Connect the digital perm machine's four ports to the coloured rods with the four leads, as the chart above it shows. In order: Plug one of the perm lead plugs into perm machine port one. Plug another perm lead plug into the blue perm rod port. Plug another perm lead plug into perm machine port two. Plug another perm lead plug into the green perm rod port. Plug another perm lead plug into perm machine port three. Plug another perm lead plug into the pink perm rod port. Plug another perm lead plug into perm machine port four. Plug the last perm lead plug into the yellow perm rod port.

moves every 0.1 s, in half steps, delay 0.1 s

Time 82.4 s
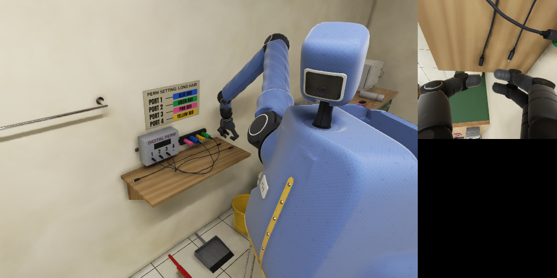C527 R543705653516592537424488564021t500478659i515521660m485521660e585542575

R511562505469506512500
R513572507462506514500
R511568505469504512500
R507558501479502508500
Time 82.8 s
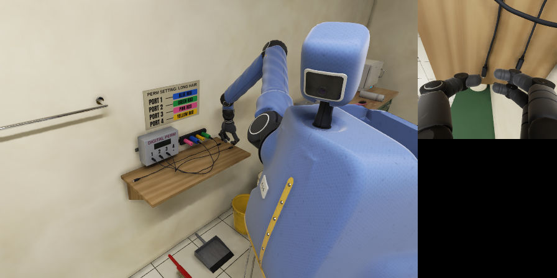C527 R546719654509599514427497569021t500478659i515521660m485521660e583554580

R504542496
R501526496
R500512497
hold
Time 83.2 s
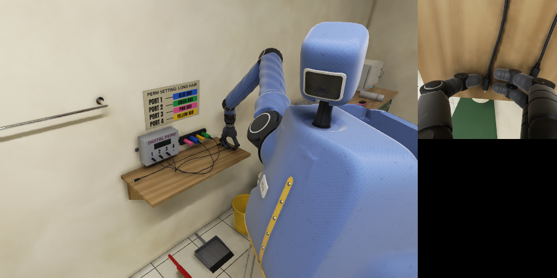C527 R546728654507599508428500569020t500478659i515520659m485521660e581559582

hold
Rt500506500i500496501m500495500
R501500499500500500500
Rm500495500
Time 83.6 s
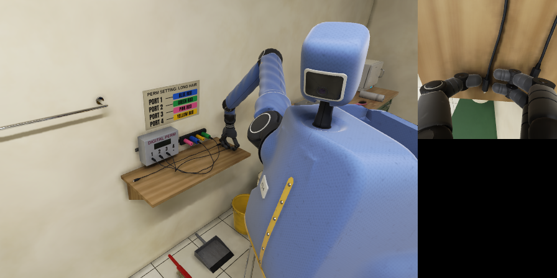C527 R546728654507599508428500569016t500480659i515519659m485519660e581559582

Rt500503500i500497501m500495500
R501500496t500503500i500497501m500495500
Ri500497501m500495500
Rt500498500i500496501m500501500
